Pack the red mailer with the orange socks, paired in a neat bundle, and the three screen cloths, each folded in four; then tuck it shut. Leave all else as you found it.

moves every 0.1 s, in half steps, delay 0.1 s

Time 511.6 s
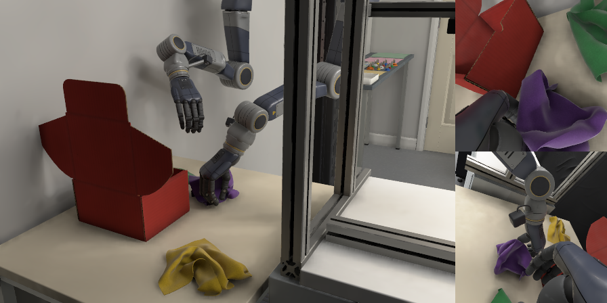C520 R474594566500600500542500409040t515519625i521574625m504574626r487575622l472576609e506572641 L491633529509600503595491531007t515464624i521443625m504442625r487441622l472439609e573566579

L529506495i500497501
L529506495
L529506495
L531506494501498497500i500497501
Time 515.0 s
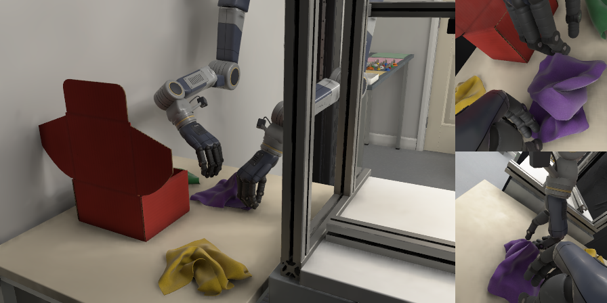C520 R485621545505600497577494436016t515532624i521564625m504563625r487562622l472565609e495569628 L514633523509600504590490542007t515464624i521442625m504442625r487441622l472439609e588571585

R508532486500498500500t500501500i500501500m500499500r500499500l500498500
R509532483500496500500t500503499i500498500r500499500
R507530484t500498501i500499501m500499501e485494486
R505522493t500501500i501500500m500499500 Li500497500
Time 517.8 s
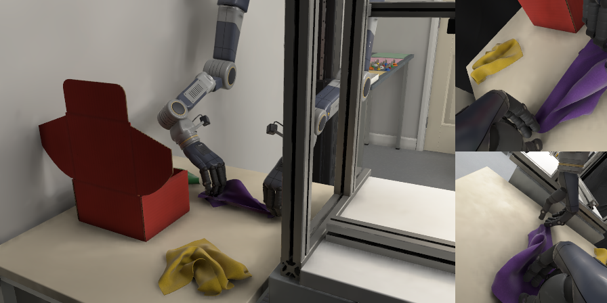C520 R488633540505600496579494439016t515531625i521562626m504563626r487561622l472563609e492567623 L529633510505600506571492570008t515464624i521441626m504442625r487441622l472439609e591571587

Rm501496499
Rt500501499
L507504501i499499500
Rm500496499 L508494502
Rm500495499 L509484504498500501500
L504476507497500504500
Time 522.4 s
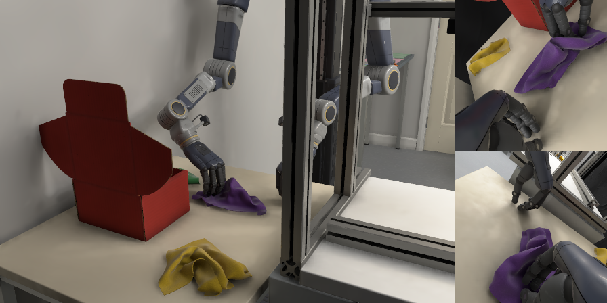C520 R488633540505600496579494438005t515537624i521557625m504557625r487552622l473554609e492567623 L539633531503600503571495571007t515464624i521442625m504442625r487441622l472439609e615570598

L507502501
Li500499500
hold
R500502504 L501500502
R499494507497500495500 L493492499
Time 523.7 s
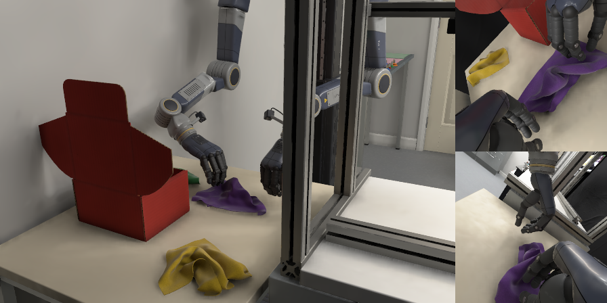C520 R490627545520597485576475440011t515534624i521560625m504560625r487560622l472562609e495569629 L527628531503600504571495571008t515464624i521442625m504442625r487441622l472439609e608571594

R512498521490500487500 L450498510
R508506514493500492500 L466504505
R506514506 L486512499
R504518503 L494516497
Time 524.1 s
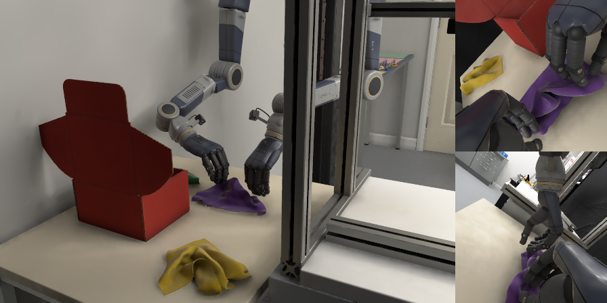C520 R492628548528594479574465442012t515534624i521560625m504561625r487561622l472563609e498570632 L518629532504600504571495571008t515464624i521442625m504442625r487441622l472439609e601572592

R505518502 L495516496
R504518503 L495516498
R504516503 L495514498
R504508503 L497508499
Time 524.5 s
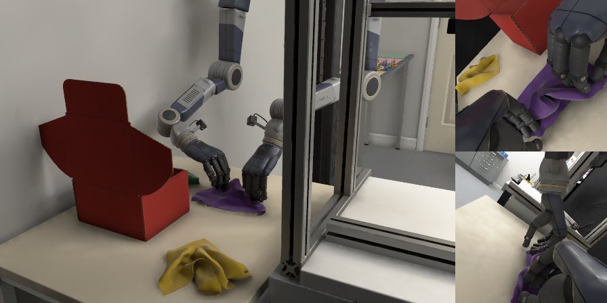C520 R492632549528594479574465442012t515534624i521560625m504561625r487561622l472563609e497570631 L517633531504600504571495571007t515464624i521442625m504442625r487441622l472439609e599572591

Lm500499501
R501502502t500498501
Lm500498501
L510504501i500498501
Rt500497501 L520504503m500497502
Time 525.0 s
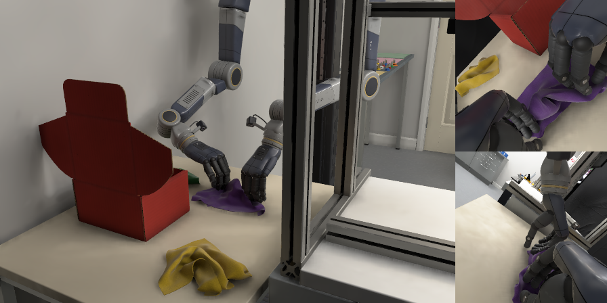C520 R492632549527594479574465442010t515535624i521560625m504561625r487561622l472563609e497570631 L516633531503600503571496571006t515465624i521443625m504443624r487441622l472439609e598572591

Rt500496501 L524506502i500498501
L527506503
Rt500495501 L527506503
L527506503
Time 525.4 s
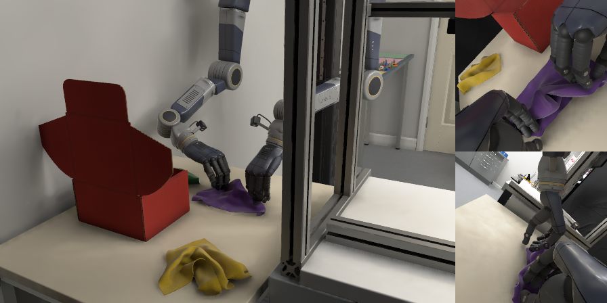C520 R492632549527594479574465442010t515535624i521560625m504561625r487561622l472563609e497570631 L519633531503600503571496571008t515465624i521441626m504441626r487441622l472439609e601572592

Rt500495502 L526506501
Rt500494502 L524506502
L525506504m499499500
L525506504
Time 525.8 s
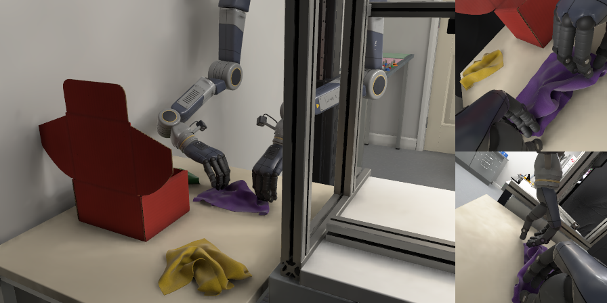C520 R492632549527594479574465442010t515535625i521560625m504561625r487561622l472563609e497570631 L524633531503600503571496571008t515465624i521441626m504441626r487441622l472439609e604572593

Rt500493501 L517506502
L510506501
Li501499500
Rt500493501 Lm500499501
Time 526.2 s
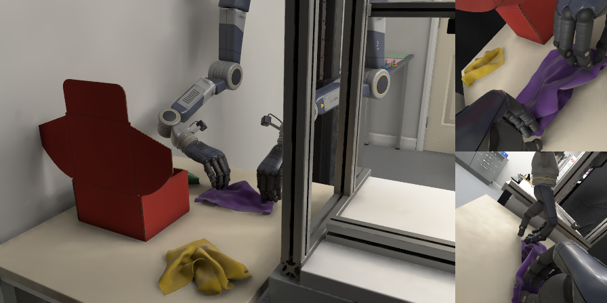C520 R492632548527594479574465442011t515534624i521560625m504561625r487561622l472563609e497570631 L526633531503600503571496571008t515465624i521441626m503441625r487441622l472439609e606571594

hold
L506506503m501499501
Rt500493501 L514506501
L523506501i499500500
L527506499
L527506499
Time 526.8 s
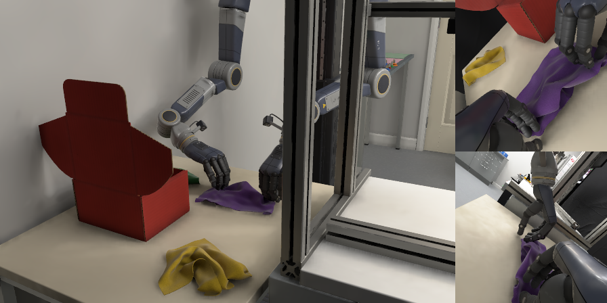C520 R492632548528594479574465442012t515533624i521560625m504561625r487561622l472563609e497570631 L528633531503600503571496571008t515465624i522441625m504441625r487441622l472439609e608571594

L527506499
Rt500493502 L527506499m499500501
L527506499
L529506498
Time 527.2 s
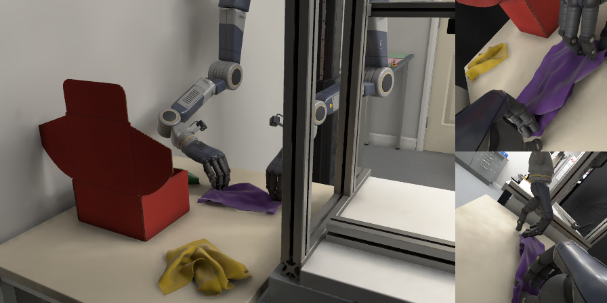C520 R492632548527594479574465442012t515533624i521560625m504561625r487561622l472563609e497570631 L533633530503600503571496571008t515465624i521442625m504442625r487441622l472439609e610571596

L527506499m500499500
L527506499
L526506497
L526506497
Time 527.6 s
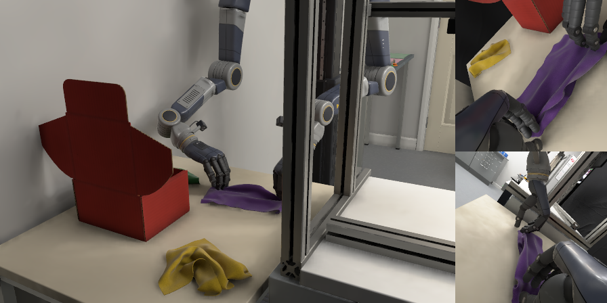C520 R492632548527594479574465442012t515533624i521560625m504561625r487561622l472563609e497570631 L537633529503600503571496571007t515465624i521442625m504442625r487441622l472439609e613570597

L526506497m500499501
L526506497i501499500m500499501
Rt499493502 L526506497
L526506497
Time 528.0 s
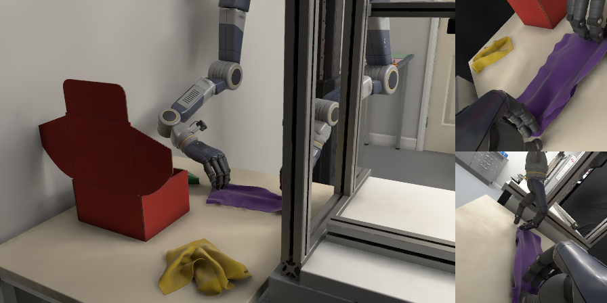C520 R492632548528594479574465442012t516534624i521560625m504561625r487561622l472563609e497570631 L542633528503600503571496571007t515465624i521443625m504441626r487441622l472439609e615570598

L520506498
Rt499492501 Lm500501499
Li499500500
R501504502t498491501
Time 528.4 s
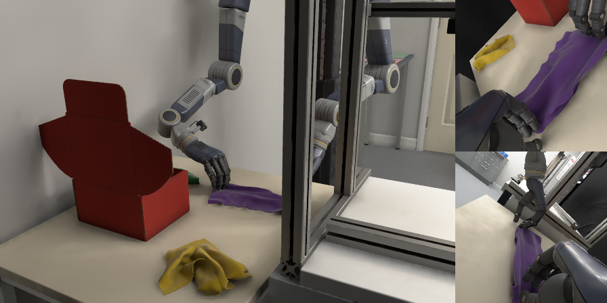C520 R492632549528594479574465442011t516535624i521560625m504561625r487561622l472563609e497570631 L544633528502600503571496570008t515465624i522441625m504442625r487441622l472439609e616570599

R501502502 L509504500i498501500
R501494502t498490502 L507496501
R503486501 L504488503
R504480503 L498482505
R503476501501500502500t500498499i500503500m500503500r500504500l500504500 L496478505t500502500i501499500m500498500r500499500l500499500
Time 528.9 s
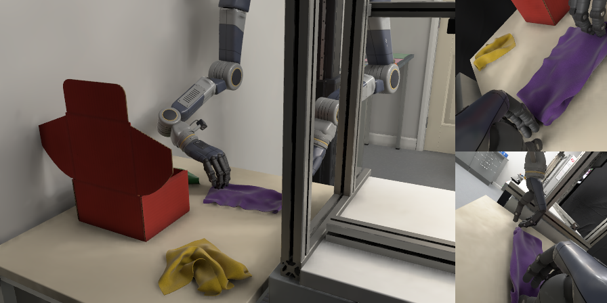C520 R493631548527594479574465442018t514527626i521560625m504561625r487561622l472563609e497570631 L544632528503600504571495571008t515464624i520441625m504442625r487441622l472439609e616570599

R502478495503498505500t501503499 L489482504500494500500
R501478486505496509500t501504499i500503500m500503500 L480486502498488501500t500503500i501498500m500497500r500498500l500498500
R499478482508494509500t501500499i500505500m500504500r500504500l500504500 L478488501498486501500i500498500
R499480482508494509500i500504500 L478488501498486501500t500502500i500497500m500498500r500497500l500497500
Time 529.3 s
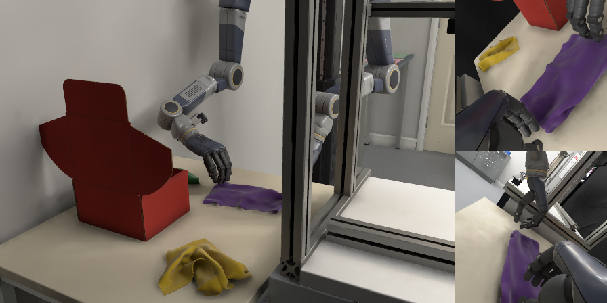C520 R493626547524595481576470442021t514528625i521563625m504563625r487564622l472566609e498570631 L542628528503600503567496574011t515466624i521440625m504440625r487440622l472438609e615570599

R499480482508494509500t501495500i500506500m500506500r500506500l500506500 L478488501497486502500
R500478484507494512500t500497500i500503500m500503500r500503500l500503500 L478488501497488502500t500503500i500497500m500498500r500497500l500497500
R499478482507494512500t500494500i500506500m500506500r500506500l500506500 L478488501497488502500m500498500
R499480482508496509500t500497500i500503500m500503500r500503500l500503500 L478488501498486501500t500503500i500497500m500497500r500497500l500497500
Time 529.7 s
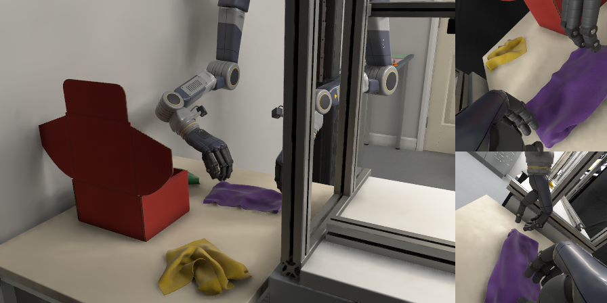C520 R492622543517598488581479445030t515525625i521569625m504569625r487570622l472572609e495569628 L537626528502600502559498580016t515469624i521437625m504438625r487437622l472435609e613570597

R500480484508496509500t500493500i500507500m500507500r500507500l500507500 L478488501498486501500r500498500
R499482487506494510500 L480488502497488502500i500499500
R500488491 L488492502498492501500
Ri500501500
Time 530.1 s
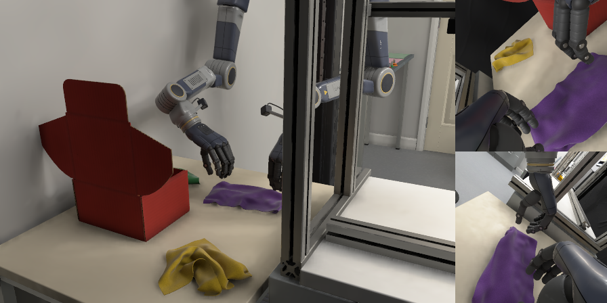C520 R491618539510599494584489447043t515518624i521576625m504576625r487576622l472578610e492567623 L532623528500600500551500586022t514471624i521435625m504435625r487434622l472432609e610571596

R501498502
hold
R501500502501500502500t500501500i500499500m500499500r500499500l500499500 L504498503500502500500t501501500i500499500m500499500r500499500
R504512503501496502500 L512488505500510500500
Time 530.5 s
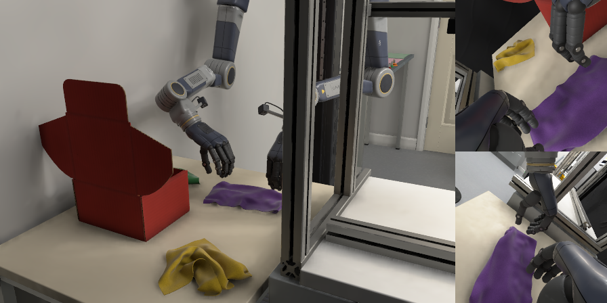C520 R491618539509599494584489447045t515517624i521577625m504577625r487578622l472579610e492567623 L531623528500600500550500587022t514472624i521435625m504435625r487434622l472432609e610571595

R505522502502492503500 L520476512499520503500t500502500i500498500m500498500r500498500l501498500
R506526503502490503500r500499500 L524470514499526503500r500499500
R506526506503490505500t500501500r500499500l500499500 L527470515500526500500t500502500i500498500m500498500r500498500l500498500
R506528506503492505500i500499500m500499500 L526470513500524500500
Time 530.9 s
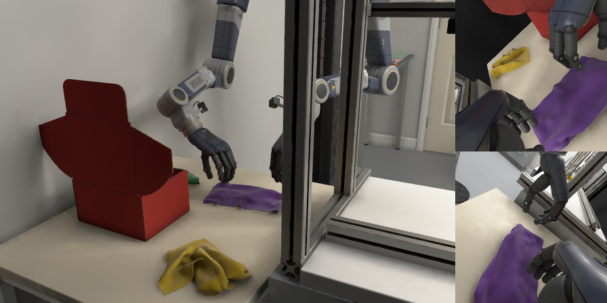C520 R492622539507600497587492452043t515518624i521576625m504576625r487576622l472579610e491566621 L535618530499600500563501578025t515473624i521433625m504433625r487432622l473430609e614570598

R506528503502492503500r500499500l500499500 L524470514500524500500t500502500i500498500m500498500r500498500l500498500
R506528503502490503500t500505500i500497500m500498500r500499500l500499500 L524472514502526499500
R505526504500492504500t500501500i500499500m500499500 L524472514500526500500e520494503
R504518503500496504500 L522476515500528500500
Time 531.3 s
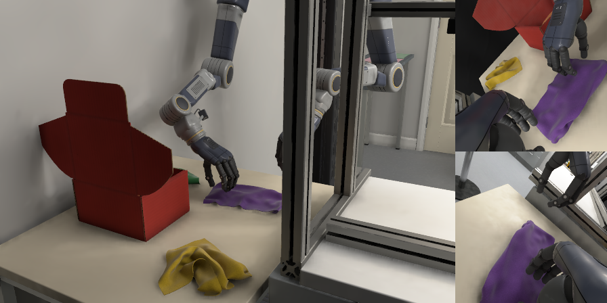C520 R493629540504600499591496458039t515520624i521574625m504574625r487575622l472577609e491566619 L541612533500600500576500565029t515475624i521431625m504431625r487430622l473428609e619569600

R501512502501498502500 L520478514500530500500
R501510502 L517480513500530500500
R501510502 L515482514500530500500
R501508502 L516482516502530499500
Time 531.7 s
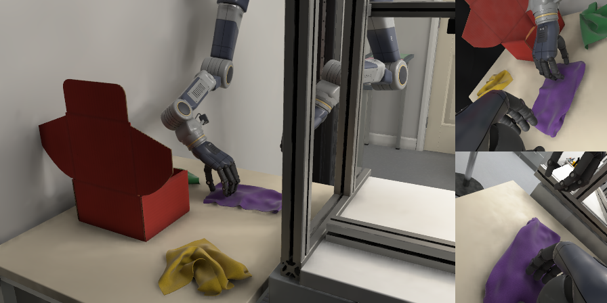C520 R493632540503600500591497459040t515519624i521574625m504574625r487575622l472577610e490565618 L545607536499600500589501546030t515475624i521431625m504431625r487430622l473428609e622568601

R500508500 L517482513502528499500
L509488508500518500500
Rr500497500l500497500
R502502503t500505500i500497500m500498500r500494500l500494500 L501500502
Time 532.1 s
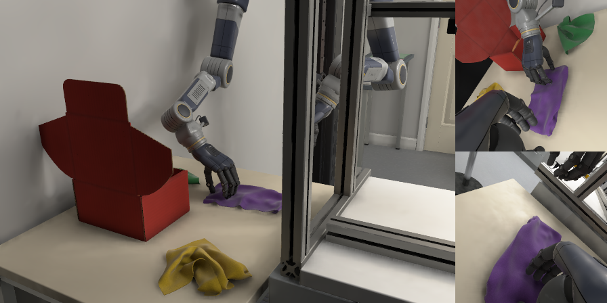C520 R493633540503600499591497459040t515519624i521574625m504574625r487575622l472577610e490565617 L547604538500600500595500531030t515475624i521431625m504431625r487430622l473428609e622568601

R504502503t500509498i500495499m500497499r500494500
R505502502499500498500l500496500
R507502501t500507499i500496500m500497500r500497500l500497500
R507500501i500498500 L501498502
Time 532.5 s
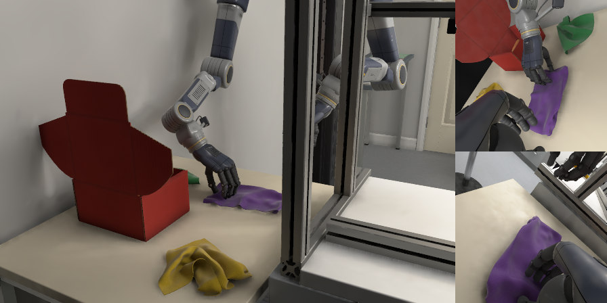C520 R494634540503600499591497459028t515527623i521570625m504571624r487569622l472571610e490565617 L547604538500600500595500531030t515475624i521431625m504431625r487430622l473428609e622568601

R505500502t500503500i500498500r500498500l500498500
R504500500t500503500i500497500m500498500r500497500l500497500
R504500500499500498500t500503500m500498500r500497500
R504500500t500503500i500497500m500498500r500497500l501497500
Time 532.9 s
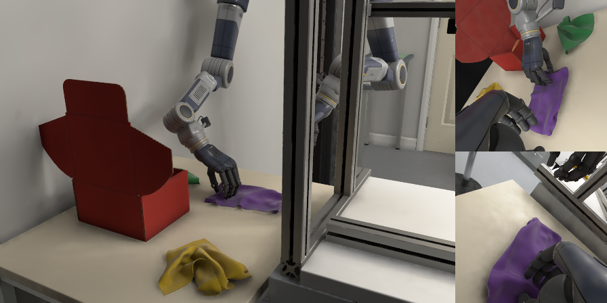C520 R495633539503600499591496459021t515531623i521566625m504568625r487566622l472568610e491565617 L547604538500600500595500531030t515475624i521431625m504431625r487430622l473428609e622568601

R504500500t500503500i500497500m500497500r500497500l501497500
R506500499499500498500t500503500l500497500
Rt500503500i500498500m500497500r500498500
R504500500499500498500t500503499i500497499r500497500l500497500
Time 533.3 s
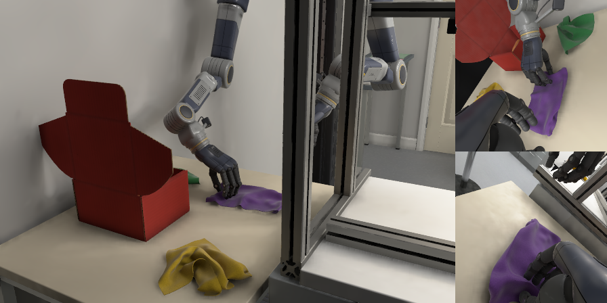C520 R496633539505600498591495459015t515534623i521563625m504565625r487562622l472564610e491565617 L547604538500600500595500531030t515475624i521431625m504431625r487430622l473428609e622568601

R504500500499500498500t500503499m500497500
R506500499499500498500r500498500
R505500502498500497500t500502500
R504500503t500502500i500499500r500499500l500499500
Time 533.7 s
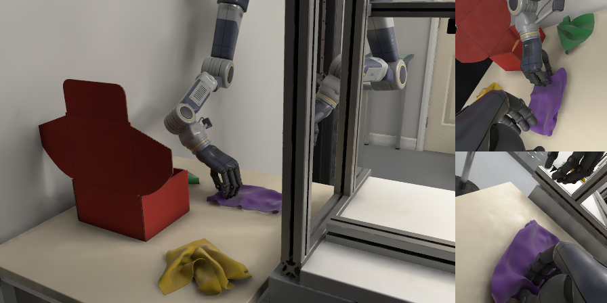C520 R497633538506600498591494459011t516536622i521561624m504562625r488559622l473561610e491565617 L547604538500600500595500531030t515475624i521431625m504431625r487430622l473428609e622568601

R501500502
Rt500502499i500498500m500499499r500499500l500499500
Rt500503500m500498500r500499500l500499500
hold
Rt500502500r500499500
Rt500502499i500498500m500498500r500498500l500498500
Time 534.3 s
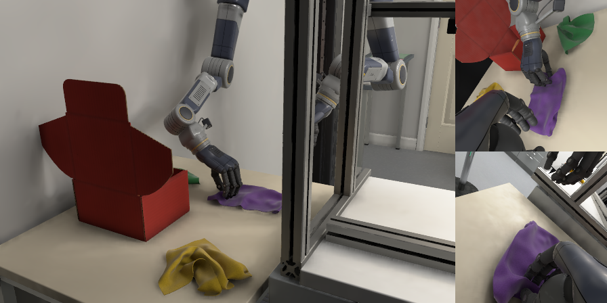C520 R497633538507600497591493459007t516538623i521560624m504561625r488558622l472560610e491565617 L547604538500600500595500531030t515475624i521431625m504431625r487430622l473428609e622568601

Rt500503499i500497500 L499500503
hold
Rr500499500
Rm500498499r500499500l500499500 L501500502
Ri500498499
Rr500499500
Rt500503499
hold
R501498502
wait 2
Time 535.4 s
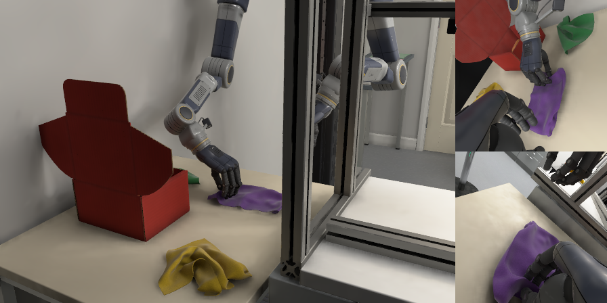C520 R497633538507600497591493459005t515539622i521558624m504559624r487555622l472557610e491565617 L547604538500600500595500531030t515475624i521431625m504431625r487430622l473428609e622568601

hold
R503488501
R505476502
R505472502
R505472502
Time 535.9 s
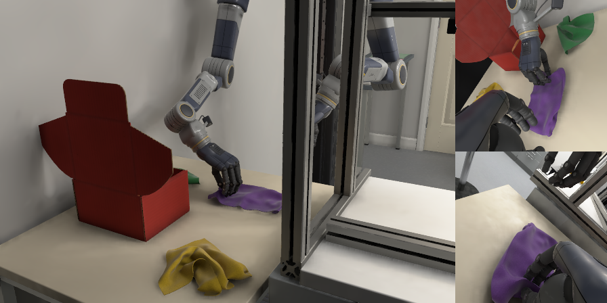C520 R498631538507600497591493459004t515539622i521558624m504559624r487555622l472557610e491565618 L547604538500600500595500531030t515475624i521431625m504431625r487430622l473428609e622568601

R508474498501500502500
R511474496
R514474497502500503500
R514474497
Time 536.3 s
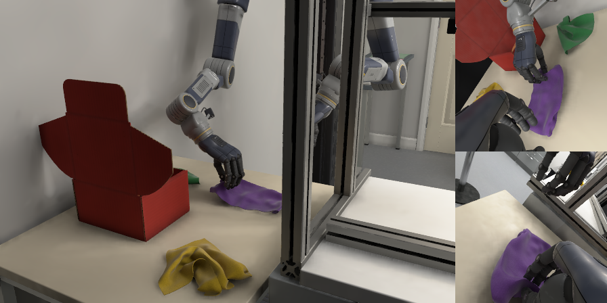C520 R499625538506600498591494459004t515539622i521558624m504559624r487555622l472557610e492566618 L547604538500600500595500531030t515475624i521431625m504431625r487430622l473428609e622568601

R516474496501500502500
R515474494502500503500
R518478492503500505500
R525484491502500508500
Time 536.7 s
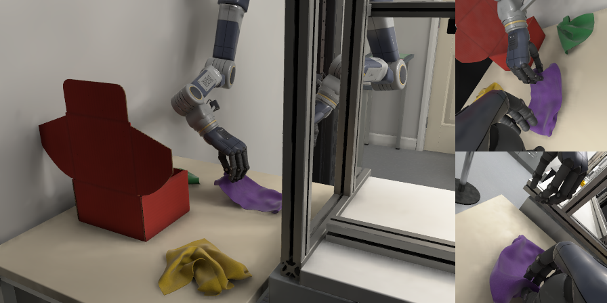C520 R502620536504600499591496459004t515539622i521558624m504559624r487555622l472557610e493566618 L547604538500600500595500531030t515475624i521431625m504431625r487430622l473428609e622568601

R528486489502500508500
R526486490504500507500
R526486490504500507500
R526486490502500508500
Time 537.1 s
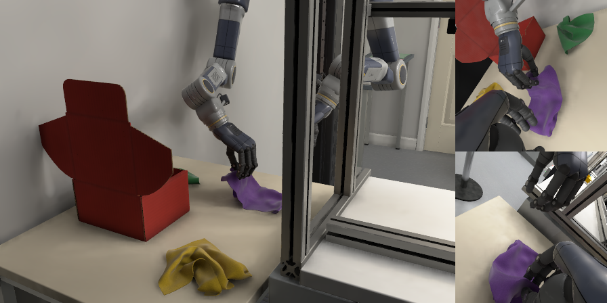C520 R508617534498600502591503459004t515539622i521558624m504559624r487555622l472557610e493565616 L547604538500600500595500531030t515475624i521431625m504431625r487430622l473428609e622568601

R517492493501500506500
hold
R499498503
hold
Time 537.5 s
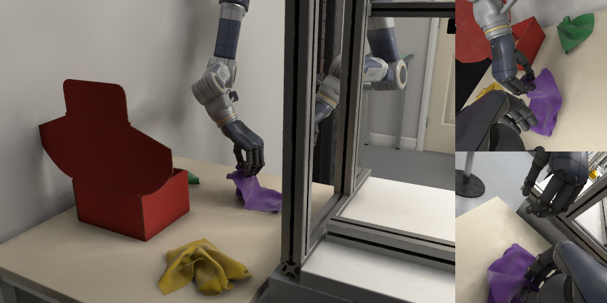C520 R511615532494600503591507459004t515539622i521558624m504559624r487555622l472557610e494564614 L547604538500600500595500531030t515475624i521431625m504431625r487430622l473428609e622568601

hold
hold
R497486502498502497500 L503496501506492503500t500501500i500499500m500499500r500499500l500499500
R494470501497504495500 L506494499514484508500t500502500i500498500m500498500r500498500l500498500
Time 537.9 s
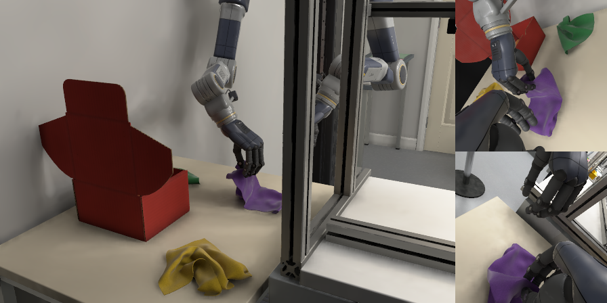C520 R511615532494600503591507459004t515539622i521558624m504559624r487555622l472557610e494565614 L547604538500600500595500531030t515475624i521431625m504431625r487430622l473428609e622568601

R494464501496506493500 L506492499517482509500
R494464501496506493500 L507492501517482509500t500503500i500498500m500498500r500498500l500498500
R493466499496506493500 L506492499517482509500
R491466500499506494500 L508492498516482507500t500502500i500498500m500498500r500498500l500498500
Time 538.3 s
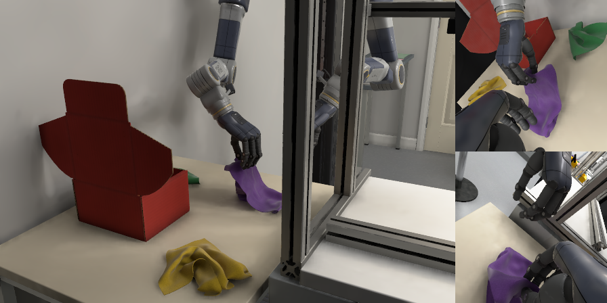C520 R510608532499600501590501456004t515539622i521558624m504559624r487555622l472557610e494565615 L548603538493599511590502543034t515477624i521428625m504428625r487428622l473426609e621568602

R492464502499506494500 L509494500516482507500
R493464499496504493500 L507494501517482509500t500502500i500498500m500498500r500498500l500498500
R494466501496504493500 L507494501517482509500
R493464499497506495500 L507492501515482510500l500498500
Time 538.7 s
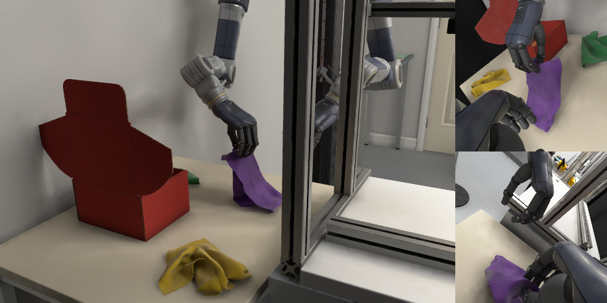C520 R508601531504600499588496452004t515539622i521558624m504559624r487555622l472557610e493565616 L549602538484596522584501555038t514479624i521426625m504426625r487426622l473424609e620568603

R491464500497508495500 L504494500514480513500
R490462499498508497500 L500496500512480516500t501501500i500499500m500499500r500499500
R491462496498508497500 L498498501511480519500
R490460494496510497500 L498498501511480519500t500502500m500499500l500499500
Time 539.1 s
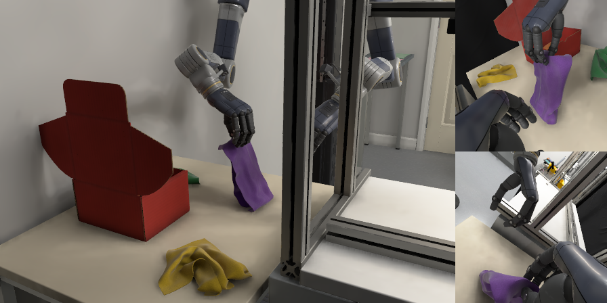C520 R506593531507600496585492447004t515539622i521558624m504559624r487555622l472557610e492565616 L549600537471591529574502567040t515481624i521425625m504425625r487425622l472422609e622567606

R489462497496510497500 L498498501511480519500
R489462497498508497500 L499498503509480520500i500499500m500499500r500499500
R491460496498508497500 L499498503510480522500
R489462497499510498500 L498498501512480521500t500501500i500499500m500499500r500499500l500499500
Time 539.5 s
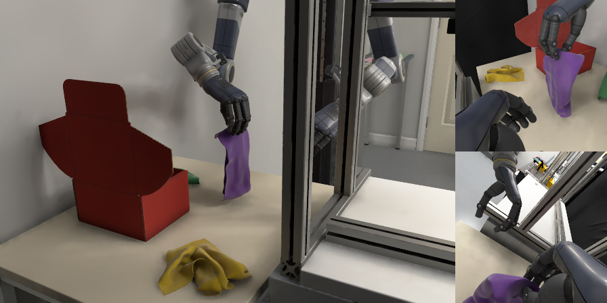C520 R504585529509599493581489442004t515539622i521558624m504559624r487555622l472557610e491564614 L548600537454583530563507578043t515482624i521425625m504424625r487424622l472422609e625565610

R489462497499510498500 L498498501511480519500e516488516
R489462497496510497500 L499498503511478519500t500501500i500499500m500499500r500499500l500499500
R491460496496508497500 L497498504511478519500
R492462498498508497500 L497498504509480520500t500501500i500499500m500499500r500499500l500499500
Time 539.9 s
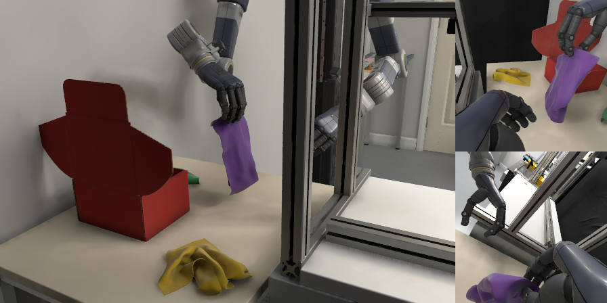C520 R502576528510599491576486436004t515539622i521558624m504559624r487555622l472557610e490563613 L547599537437573528549508587044t515483624i521424625m504423625r487423622l472421610e628562614

R491462496498510497500 L497500504509480520500
R489462497496510497500 L497500502511480519500t500501500i500499500m500499500r500499500l500499500
R489460497496508497500 L497498502511480519500t500501500
R489462497498508497500 L497498504512480521500t500501500i500499500m500499500r500498500l500499500
